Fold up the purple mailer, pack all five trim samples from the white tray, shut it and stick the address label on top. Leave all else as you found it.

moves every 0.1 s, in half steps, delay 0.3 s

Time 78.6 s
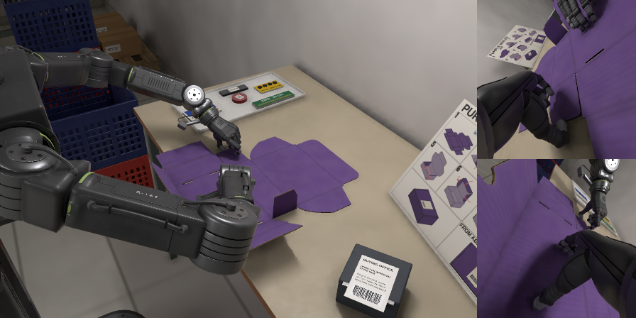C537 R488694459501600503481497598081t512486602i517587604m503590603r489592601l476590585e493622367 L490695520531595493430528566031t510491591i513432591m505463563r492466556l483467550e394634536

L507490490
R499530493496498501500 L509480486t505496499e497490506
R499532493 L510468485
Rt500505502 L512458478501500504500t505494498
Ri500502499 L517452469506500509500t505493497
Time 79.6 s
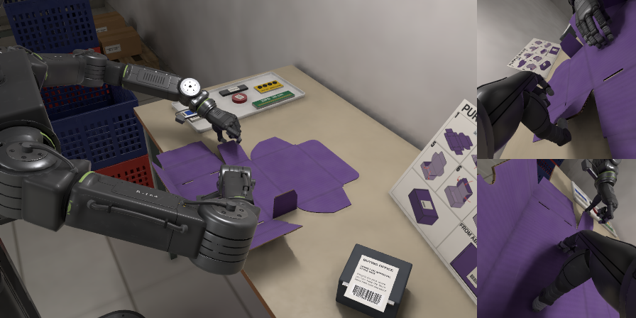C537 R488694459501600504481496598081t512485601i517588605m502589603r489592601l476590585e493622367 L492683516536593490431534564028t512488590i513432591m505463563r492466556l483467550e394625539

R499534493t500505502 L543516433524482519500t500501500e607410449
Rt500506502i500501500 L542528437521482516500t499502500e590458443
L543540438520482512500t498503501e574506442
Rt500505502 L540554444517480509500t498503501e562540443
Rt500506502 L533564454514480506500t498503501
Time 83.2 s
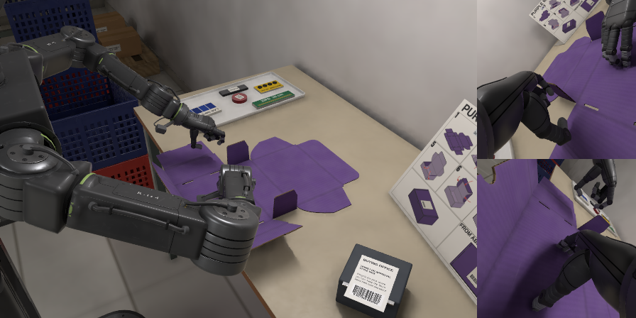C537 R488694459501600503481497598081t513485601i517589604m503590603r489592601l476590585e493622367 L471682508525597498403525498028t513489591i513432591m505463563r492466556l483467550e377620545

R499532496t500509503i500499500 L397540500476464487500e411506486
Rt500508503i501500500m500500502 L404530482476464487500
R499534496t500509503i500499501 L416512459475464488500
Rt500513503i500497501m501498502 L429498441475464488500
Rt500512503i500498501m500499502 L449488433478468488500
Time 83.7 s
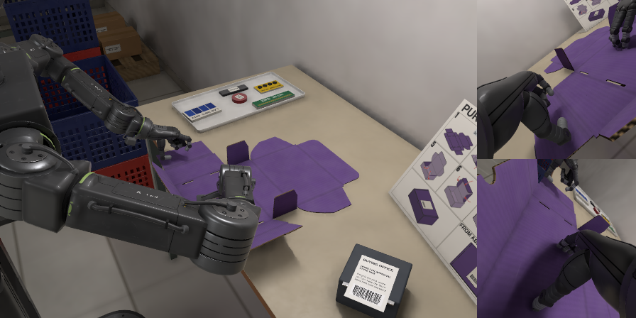C537 R488694459501600503481497598081t512485602i517588604m503590603r489592601l476590585e493622367 L448691510537592489411532467028t513489591i513432591m505463563r492466556l483467550e355623542

Rt500510503i500499500 L468488436482474490500
Rt500509503m500500502 L487492455489484494500
Rt500510503
Rt500512504i500498501m501499503 L502500493
Rt500514504i500497501m501498502
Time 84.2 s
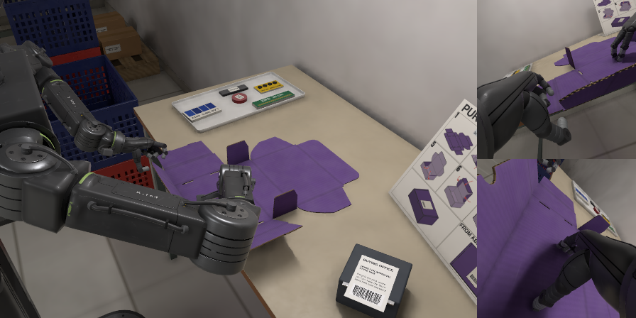C537 R488694459501600503481497598081t512485601i517588604m503590603r489592601l476590585e493622367 L437689497547587485424532444028t513489591i513432591m505463563r492466556l483467550e350628540

hold
Rt500512503i500498500m500499502
Rt500509503i500499500
Rt500508502i501500500m500500502 L506502500
Rt500507502i500501500
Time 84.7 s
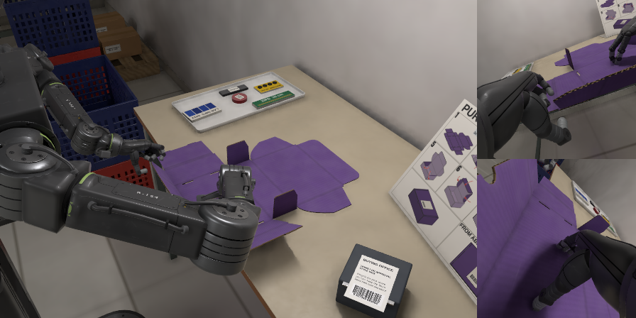C537 R488694459501600503481497598081t512485602i517588604m503590603r489592601l476590585e493622367 L437688496548587485424532443028t513489591i513432591m505463563r492466556l483467550e351628540

Rt500511504i500498501m501499503
Rt500515504i500496501m500498502
hold
Rt500514504i500497501
Rt500511503i500499500m501499502
Rt500508502i501500500m501500502 L518508505
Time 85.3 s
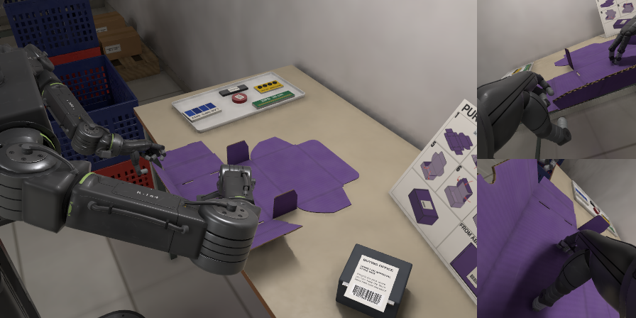C537 R488694459501600503481497598081t512485601i517588604m503590602r489592601l476590585e493622367 L437689496547587485424532443028t513489591i513432591m505463563r492466556l483467550e351629540

Rt500507502i500501500 L545520512
Rt500509503i500500501 L572522520500500503500
Rt500513504i500497501m500498503 L587514524500502506500e558522502
Rt500516504i500495501 L593504516501506513500e571514504
Rt500515504i500496501 L593498499504510521500e585512504
Rt501513504i500498501 L588496476508514528500e599514499
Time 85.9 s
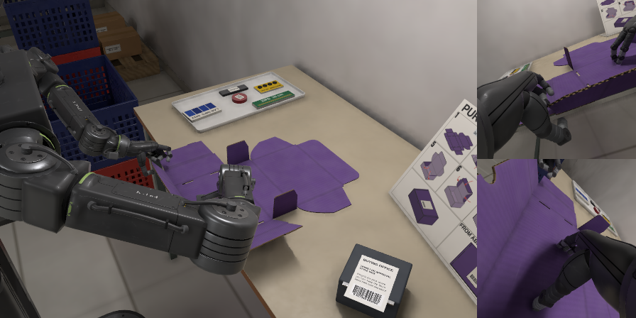C537 R488694459501600503481497598081t512485601i517589604m503590602r489592601l476590585e493622367 L445691498547587485424531443028t513489591i513432591m505463563r492466556l483467550e357632539

Rt501510503i500499500m501499502 L578496455509516533500e608514493
Rt501508503i501500500m501500502 L566502436508518534500t503500500m500502500e613516485
Rt501507503i500501500 L556512420508518537500m500504498
Rt500507502i500503499m500501502 L539516417507514533500t503500500m500502500
Rt500506502 L521522415501510527500m500501500
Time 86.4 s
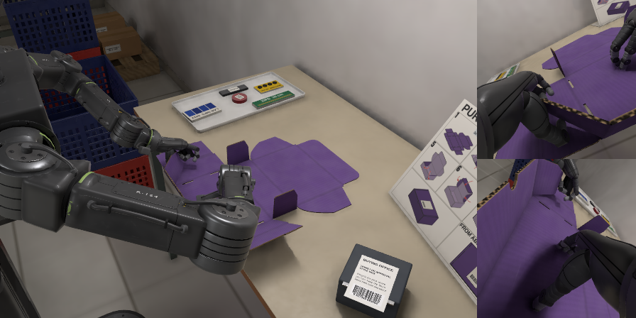C537 R488694459501600504481497598081t512484601i517587605m503589603r489592601l476590585e493622367 L462691495530594484415519452030t511489591i513432591m505461563r492466556l483467550e377635539

Rt500505502m500501502 L507520429498504518500
Ri500502499 L502514456
Rt500507502i500501500 L500506483499500504500t502501500
hold
hold
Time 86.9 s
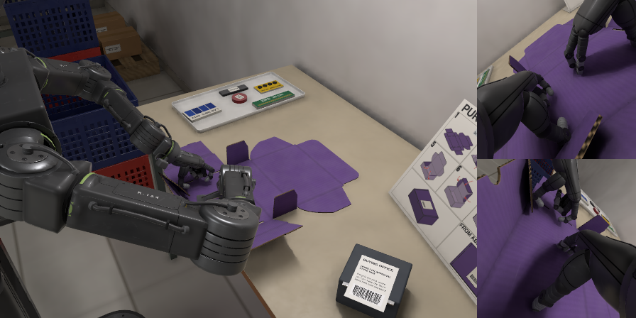C537 R488694459501600504481497598081t513485601i518588604m503590603r489592601l476590585e493622367 L468694478509598485409502459027t513488591i513432591m505464562r492466556l483467550e394640533

Rt500510503i500498500m500500502
Rt500512504i500497501m500499502 Lt502502500
Rt500513504 L508482509t502503500
Rt500515504i500496501m500498502 L521444524e508464517
L530408543t500502500e508442528
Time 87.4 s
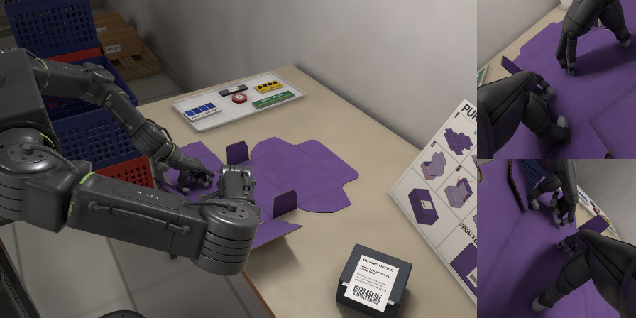C537 R488694459501600503481497598081t513484601i518589604m504590603r489592601l476590585e493622367 L467695477507598484408500460027t513488591i513432591m505464562r492466556l483467550e394640532

Rt500513504i500497501 L532388556e502430534
Rt500514504 L514408570503500497500t498499500e475436538
Rt500516504i500496501 L489452589507502493500
Rt500515504m500498503 L459502596510504487500
Rt500514504i500497501 L432542585513506482500
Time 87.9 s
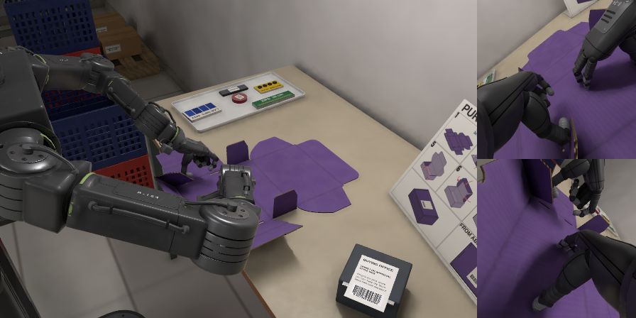C537 R488694459501600503481497598081t512485601i518588604m503590602r489592601l476590585e493622367 L472679484508598484409501459030t514490591i513432591m505464562r492466556l483467550e394629538

Rt500515504 L413562571516506476500
Rt500514504 L401566562517508475500
L396562559517508475500
Rt500512503i500498500m500499502 L393558559519508476500
Rt500510503i500499500 L403552555516508479500
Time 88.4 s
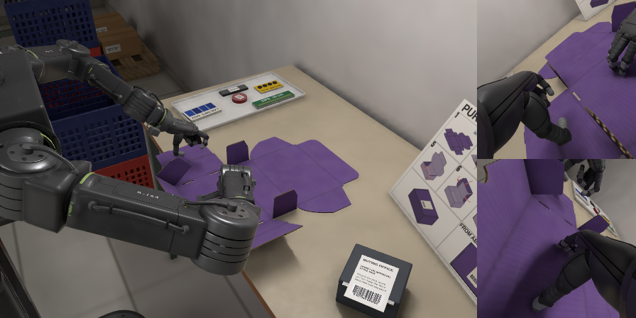C537 R488694459501600503481497598081t512485601i518588605m503590603r489592601l476590585e493622367 L460682502520598493408516463029t513489591i513432591m505464562r492466556l483467550e369626543

Rt500508503i500501500m500500502 L419546548514506480500
Rt501510503i500499500 L446536536510506487500
Rt501514504i500496501m500498502
Ri500497501 L493510507
Rt501513504m500499502
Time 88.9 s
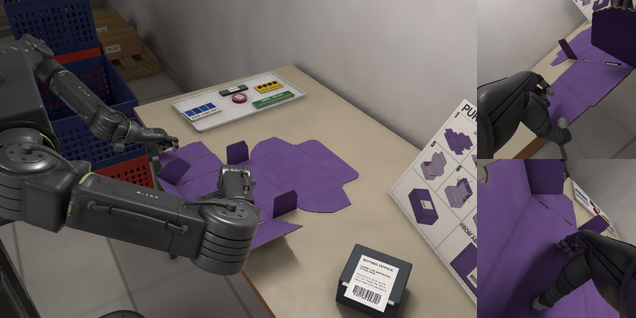C537 R488694459501600503481497598081t512485601i517589604m503590603r489592601l476590585e493622367 L439693515536593503411536471029t513489591i513432591m505464562r492466556l483467550e348621541

hold
Rt501514504i500497501
L504510501
Rt501513504 L506528503500498500500
Rt501510503i500499500 L518534510e523522500
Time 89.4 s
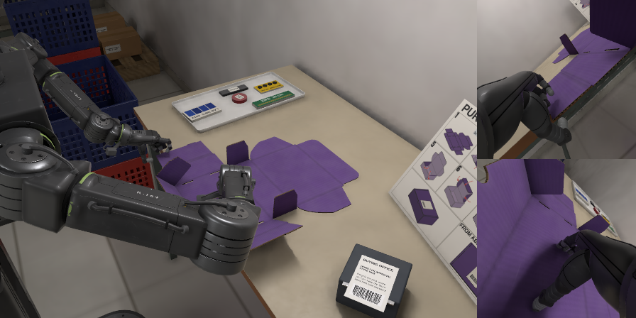C537 R488694459501600503481497598081t512485601i517588605m503590602r489592601l476590585e493622367 L437695516538593504411537473029t513489591i513432591m505464562r492466556l483467550e348621541

Rt501509503m500500502 L541524522500498500500
Rt501507503i500501500 L548502526
Rt501512504i500498501m500499503 L536484520
Rt501514504i500496501m500498503 L524454507499504501500
Rt501512504i500497501m500499503 L518420493496512504500
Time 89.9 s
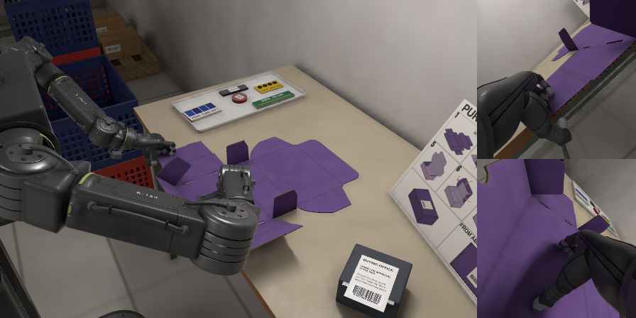C537 R488694459501600503481497598081t512485601i517589604m503590602r489592601l476590585e493622367 L442699519538592505412538472028t513489591i513433590m505464562r492466556l483467550e352624541

Rt501510503i500499500 L522398479493520507500
Rt501508503i501500500m500500502 L527390462490528510500
Rt501507502i500501500 L536394448487534510500
L543402436487536510500t500498499
L549414424487536510500
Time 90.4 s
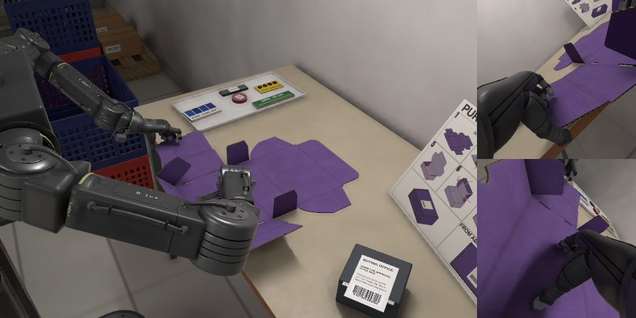C537 R488694459501600504481497598081t512485601i517588604m503590603r489592601l476590585e493622367 L446683517535594498408534480030t513490591i513432591m505464562r492466556l483467550e350616543

L552426413489536511500e566492514
Rt501509503i501499500 L555440405490534510500t500498499e583498514
Rt501510503 L558454399490528507500e599506510
Ri500498500m501499502 L551470415493520504500t503498498
Rt501513504i500497501 L535486447
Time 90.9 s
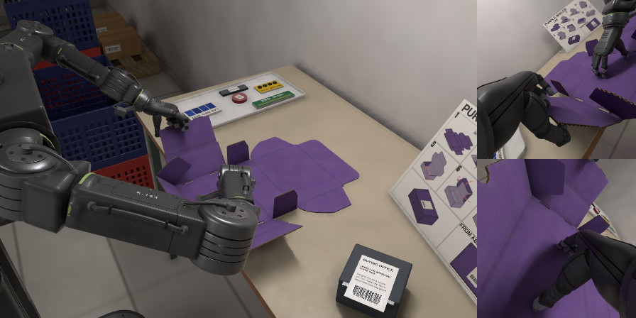C537 R488694459501600503481497598081t512485601i517589604m503590603r489592601l476590585e493622367 L455664500526595483404526502029t511490591i513432591m505464562r492466555l483467550e359612546

Rt501515504i500496501m501498502 Lt506498498
Rt500517505i500495502 L509498494t507497498
Lt508497497
Rt500515504i500497501 Lm499500500
Rt501510503i500499500m500499502 L501480499t509497497
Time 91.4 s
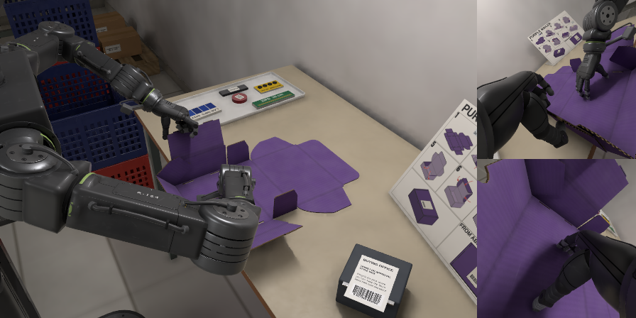C537 R488694459501600503481497598081t512485601i517588604m503590603r489592601l476590585e493622367 L460661488522595479404525510030t508490591i513432591m505463563r492466555l483467550e370614546

Rt501508503i501500500 L496446496t510497496
Rt501507502i500501500m500500502 L494436494t510497496m500501499
Rt500509503i500499500 L496456496
Rt500511503m500499502 L499482499499500501500t498503500
Rt501510503 Lt495504501
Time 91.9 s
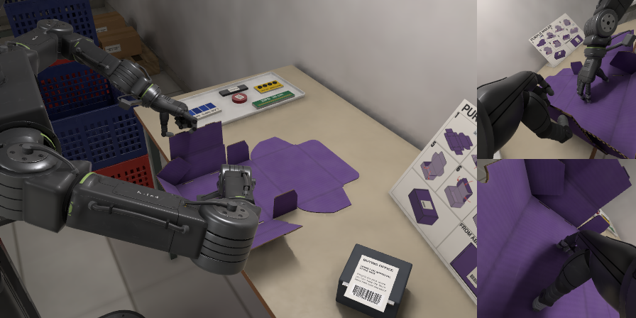C537 R488694459501600503481497598081t512485601i518588604m503590602r489592601l476590585e493622367 L460654488523595478404525510025t518485589i513432591m505463563r492466556l483467550e369611547

Rt501512504i500498501 Lt495504501
Rt501516505i500496502m500498503
Lt498502501i500499501
Lt500504507i500495508m500499510r500501504l500500501
Ri500496501 L504502501t502511512i502487513m499492527r499499521l501502511
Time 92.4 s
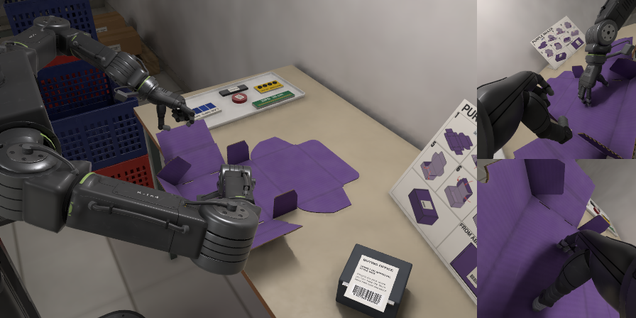C537 R488694459501600503481497598081t512485602i517588604m503590602r489592601l476590585e493622367 L459651487522595477404525509028t514488590i513432591m505463563r492466556l483467550e369610547

Lt499517512i503483511m499468540r497477542l499492532
Lt499517507i504487505m499450532r497455543l495466539
Lt500511502i503494501m499455516r499446525l492444524
Lt500504500i502497500m500477502r500468507l494452506
Lt499502499m500490499r501484498l498473495
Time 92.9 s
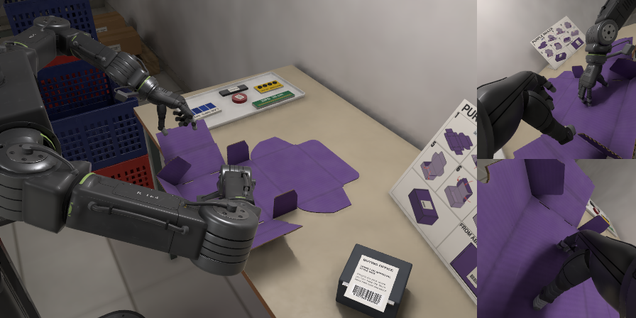C537 R488694459501600504481497598081t512486602i517588605m503590603r489592601l476590585e493622367 L459651487522595477404525509066t513505604i516414604m503437603r490449597l482461581e369610547

Lr500492498
Rt501512503i500498500 L511506506501506501500t499495501i500509501m500506500r500502499l501508504
Rt501509503i500499500m501499502 L524512513504516501500t500489501i500512501m500513500r500510500l501508504
Rt501507502i501500500 L535518519508524503500t500484501i500512500r500512500
Rt501507502i500501500m501500502 L538518519508530503500t500487500i500511500m500512500r500511500l500507502
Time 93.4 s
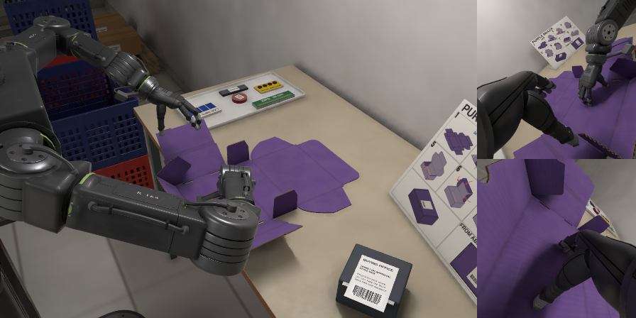C537 R488694459501600504481497598081t512486602i517588605m503590603r489592601l476590585e493622367 L459651487522595478404525510080t513509603i517413605m503412605r490412602l476414587e369610547

Rt500506502 L537518518508530503500t500489500i500512500m500512500r500511500l500511502
Rt500508503 L534518517508530503500t500488500i500513500m500512500r500511500l500511501
Rt500512504i500498501m500499502 L535520519510530502500t500487500i500512500m500512500r500512500l500512500
Rt500513504 L538518519510532502500t500489500i500511500m500512500r500512500l500511500
Rt500511503 L544522522510532502500t500491500i500505500m500505500r500505500l500504500e550494494
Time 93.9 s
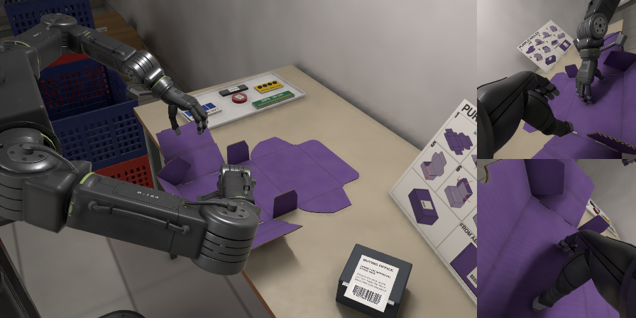C537 R488694459501600503481497598081t512485601i517588604m503590603r489592601l476590585e493622367 L466655491515597479407521531044t513490605i517434605m503433605r490431602l477431592e376608547

Rt501509503i500499500m500499502 L548522523510530502500t500497500i500504500m500505500r500506500l500505500
Rt501507502i500501500m500500502 L552524528510530502500t500497500
Rt501506502 L556524529508530503500t501495498i500505499
L560526533508532503500t500499500i500501500
Rt500505502i500502499m500501502 L563528534510532502500
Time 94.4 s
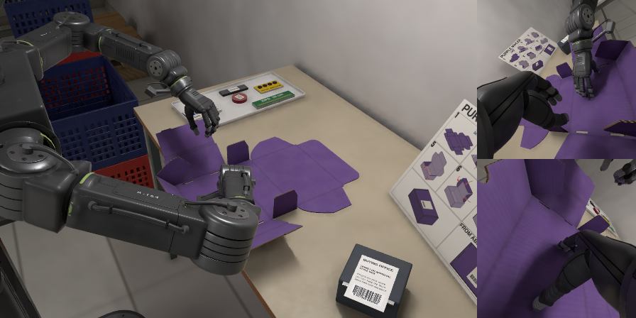C537 R488694459501600503481497598081t512485601i517587605m503590603r489592601l476590585e493622367 L475660496509598484417517553022t513478605i517444605m503444605r490443603l477441592e386608545

L562530535510530502500
L560530533510530502500
L556528532511530500500
L552528528511530500500
Rt501505502i500503499 L542526523511530503500
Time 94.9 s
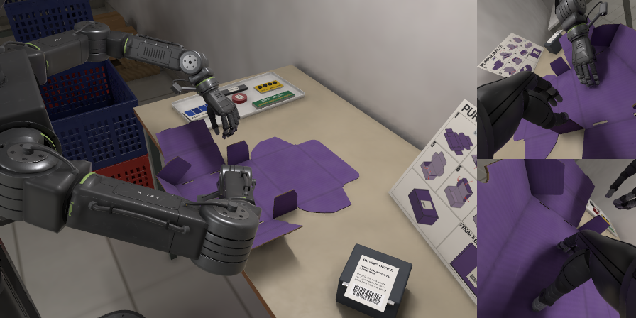C537 R488694459501600504481496598081t512484601i517587605m503590603r489592601l476590585e493622367 L487666503504599488432511572020t513477605i517445605m503445605r490445602l477442592e401614540

L531524515511530503500
L520532509510526502500e543502470
Rt500504502 L510544504e529514478
L504554504e513520485
L503560503
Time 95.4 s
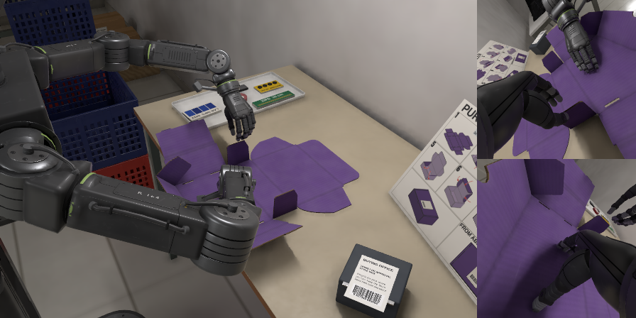C537 R488694459501600504481496598081t512484601i517589604m503590603r489592601l476590585e493622367 L496671508500600495450505587020t513477605i517445605m503445605r490445602l477442592e414617532

L501550501
hold
Rt500506502
Rt500507502i501500500 L501504501
Rt500508503
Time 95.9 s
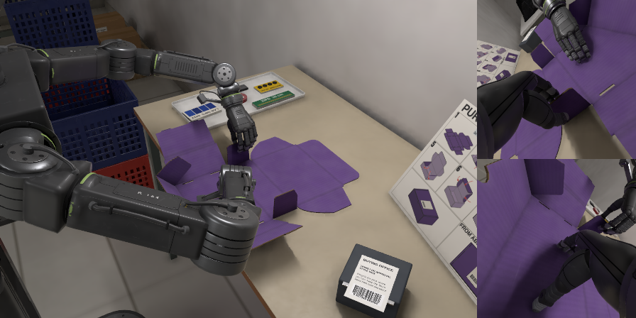C537 R488694459501600504481496598081t512484601i517589604m503590603r489592601l476590585e493622367 L496682508500600496452503588020t513477605i517445605m503445605r490445602l477442592e416622529

Rt500509503i500499500m500500502
Rt500510503i500499500 Lt500495500i500505500m500505500r500506500l500505500
Rt500509503
Rt500508503i500501500 Lt500495500i500506500m500505500r500506500l500505500
Rt500507502 Lt500495500i500506500m500505500r500506500l500506500
Rm500501502 Lt500495500i500506500m500505500r500506500l500506500
Rt500506502i500501499 Lt500495500i500506500m500505500r500506499l500506500
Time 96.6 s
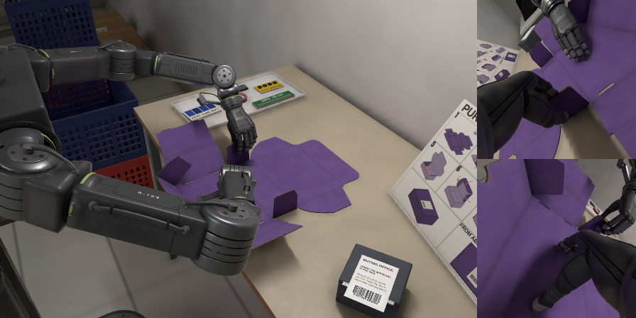C537 R488694459501600504481497598081t512484601i517588605m503590603r489592601l476590585e493622367 L496682508501600497452503588012t513473605i517449606m503449605r490449603l477447592e416622529

Rt500507503 Lt500495500i500505500m500505500l501505500
Rt500509503i500499500m500499502 Lt500498500m500501500r500504500l501505500
Lt500493497i500504498m500501499r500501500l500505500
Rt500508503m500500502 Lt501488495i500505497m500501498r500502499
Rt501507502i500501499 Lt502484494i500506497m500502498r500503499
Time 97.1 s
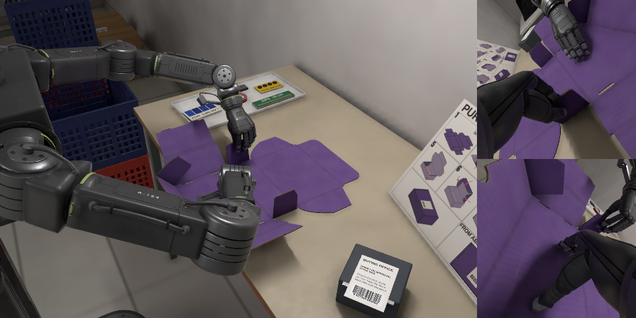C537 R488694459501600504481497598081t512484601i517588604m503590603r489592601l476590585e493622367 L496682508501600497452503588001t513469605i517456606m503455606r489456602l477455592e416622529

Rt501506502m500501502
Ri500502499 L496496496t501484494i499506497m500503499r501502499l501501500
L486490491r501503499
L476484484499500501500m500502500
L468482481
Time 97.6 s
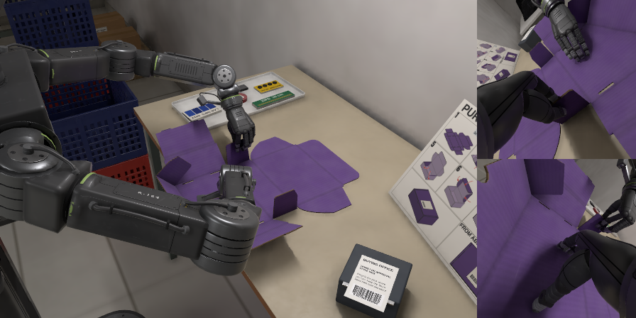C537 R488694459501600504481497598081t512484601i517588605m503590603r489592601l476590585e493622367 L496682508501600497452503588000t513468605i518458605m503456604r489457603l476459592e416622529

L465486478
L462490475t504484494
L461494474499502504500
L461500474t507484494l501501499e474492517
L459508475501500499500e469492519
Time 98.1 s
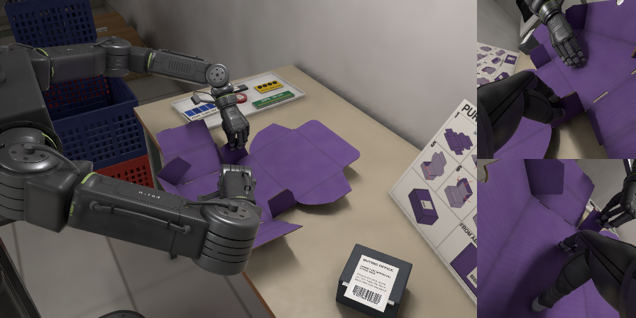C537 R488694459500600503480497598081t513484601i517588605m504590603r489592601l476590585e493622367 L491679505501600497452503588000t510469605i517458605m503457605r489457603l477460592e410620534

L461514477507498485500
L462518478513498473500
Rt500507502 L464520480517498466500t509483494i500504498
L466524483519498465500
Ri500501500m500500502 L469526483519498465500
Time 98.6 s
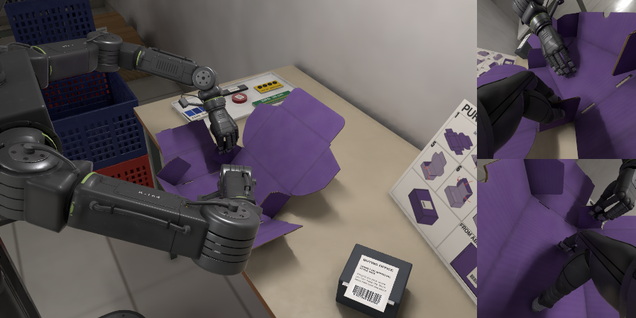C537 R488694459501600503480497598081t512484601i517588605m504590602r489592601l476590585e493622367 L483679500506600500452503588000t509469605i517459605m503457604r490458603l477459592e401618539

Rt501508503 L471530484519500462500l499501500
Rt501509503i500499500 L472532485519500462500
Rt501511504i500498501m500499503 L475534485519500462500
Ri500497501 L478536486518498463500
Rt501513504m500498503 L482532490515498469500t508483494l500502499
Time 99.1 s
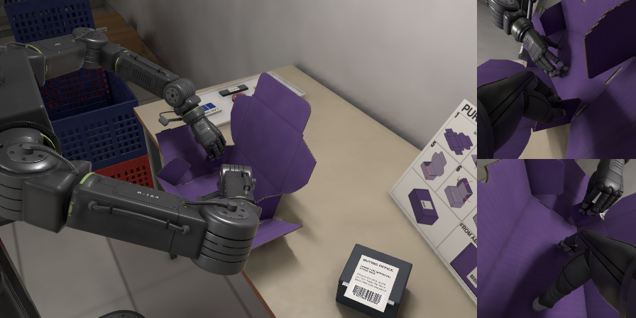C537 R488694459501600503480497598081t512484601i517589604m503590602r489592601l476590585e493622367 L478683497534593516453502588000t511469605i517459605m503457604r490458603l477458592e390619543

Rt501511503m500499502
Rt501509503i500499500
Rt501508503
hold
Rt501511504i500498501
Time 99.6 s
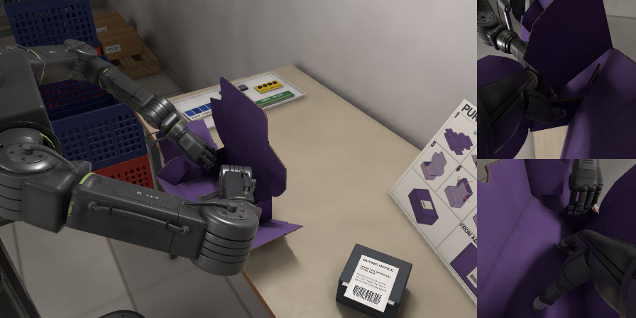C537 R488694459501600503481497598081t512485601i517589604m503590603r489592601l476590585e493622367 L474687495553581526453503588000t512469605i517459605m503457604r490458603l476458592e383627542

Lt509475489i499507497m500503499r500503498l501502499
L499510501t510468484i499511495m501505498r501504498l502503499
Rt501509503 Lt510468483i499512494m501505497
Rt501508502i500499500m500500502 Lt510467483m501505497r501504498
Rt501507502i501500500 Lt510468483
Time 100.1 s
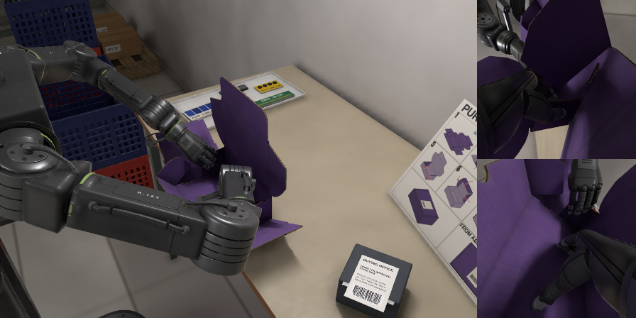C537 R488694459501600503481497598081t512485601i517589604m503590602r489592601l476590585e493622367 L474687495554580526453503588000t512469605i517459605m503458604r489458602l476458592e382627542

Rt501506502
Rt501507502
Rt500508503
R499510496499502501500t500506502i500502499m500502501r500502499l500501499
R500470497503506503500t499497499i500510495m500510497r500509495l499507495
R500446497508516503500t500487492i500519488m500514493r500515490l498514487e502476470 Ll503503499
R494440497517524506500t500483488i500519488m500515490r500516488
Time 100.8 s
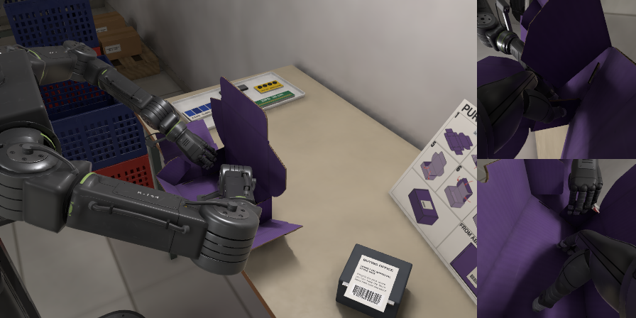C537 R488694459501600503481497598081t512485601i518589604m504590602r489592601l476590585e493622367 L475687495554580526453503588000t512468605i519459605m504458604r489458602l477459592e382627542

R485452490521532507500i500512491r500511491
R478466483522536509500t501494494i500508492m500508494r500506495 L497508500
R472468474524538510500t501498497l500503496
R468466464524538510500
R467464451524536510500l499503496 L497510500
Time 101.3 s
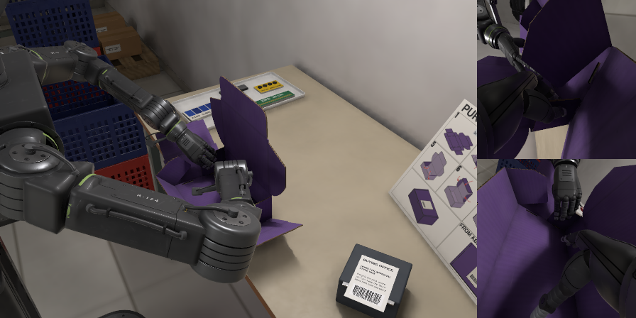C537 R487685458498599512496488599081t512470591i518606595m503607593r489609589l475602574e491621357 L475687495553580526453503588000t513469605i519459605m504458604r489458602l478459592e382627542

R471464442522536509500
R478468437522538509500
R485472436524538510500
R490478440524538510500
R494484445522538509500
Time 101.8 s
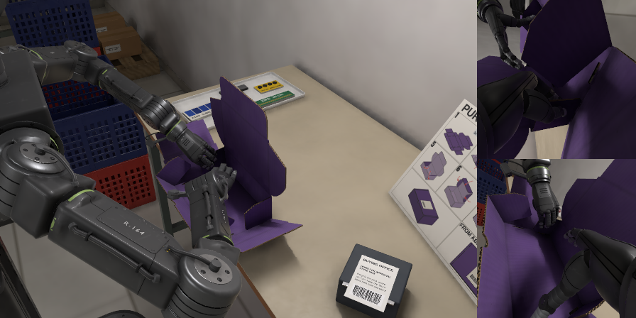C537 R481677449497595530525471592081t513469589i518610590m503611591r489611588l475603572e481628339 L475687495553580526453503588000t513469605i519459605m504458604r489458602l478459592e382627542

R496488453522538509500
R499494462522538509500
R499498470522536509500
R499502476522536509500
R499504482522538509500
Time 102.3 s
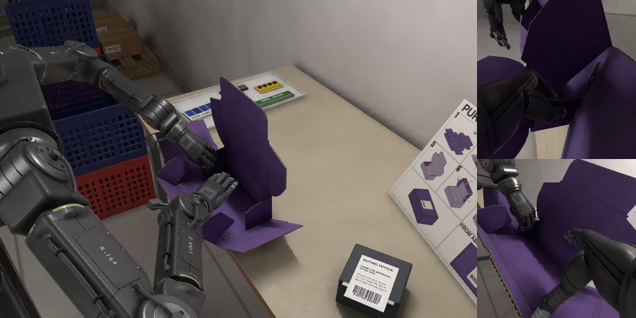C537 R479672438502588547552459575081t513469589i518610590m503611591r489611588l474604572e468630325 L475687495553580526453503588000t513469605i519459605m504458604r489458602l478459592e382627542

R499506487522538509500e463536494
R499506493520532506500
R497504497513520504500
hold
Lt510467482l501503498
